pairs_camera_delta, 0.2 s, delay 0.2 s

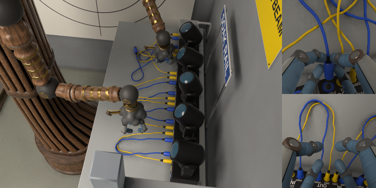R -30 161 1385, 7 56 82, 66 -64 38, 43, tips 0 -31 179, 32 0 179, 1 31 179, -31 0 179. L 154 -231 1766, 11 26 96, -62 -73 28, 21, tips 0 15 177, 17 -2 178, 2 -26 177, -24 2 177. Base. Camera 1391, 2 -57 -82

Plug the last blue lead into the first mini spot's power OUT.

R: position x=+0 y=+0 z=+0 grip=+1 thumb thumb_x=+0 thumb_y=+1 thumb_z=-1 index index_x=+0 index_y=+1 index_z=+0 middle middle_x=+0 middle_y=+0 middle_z=+0 ring ring_x=+0 ring_y=+0 ring_z=+0 | L: position x=+16 y=+5 z=+1 rotation rx=-0.4 ry=+0.2 rz=-0.1 grip=-15 thumb thumb_x=+0 thumb_y=-7 thumb_z=-4 index index_x=-13 index_y=+2 index_z=-7 middle middle_x=-2 middle_y=+12 middle_z=-6 ring ring_x=+12 ring_y=-2 ring_z=-6 | base forward=+0 left=+0 turn_left=+0.0
